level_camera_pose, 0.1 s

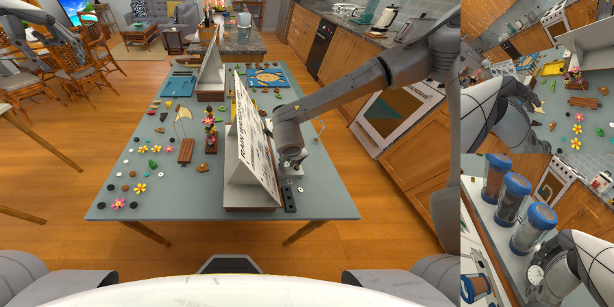R 231 520 374, -9 100 -1, 87 8 49, 32, tips 14 25 134, 26 74 135, 6 74 135, -11 47 60. L -450 162 453, 0 100 0, -70 0 -71, 62, tips 12 -12 134, 26 -90 135, 6 -90 135, -11 -43 71. Base. Head 0 50. Camera 593, 0 77 64, 100 0 0
R558630344491600499587508549032t500500500i500500500m500500500r500500500 L387540363500600500430500429062t500500500i500500500m500500500r500500500 B500500500 E500500

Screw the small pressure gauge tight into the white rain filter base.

R558630343491600499587508549034t500499500i500501500m500501500r500499500 L388540363500600500430500429062
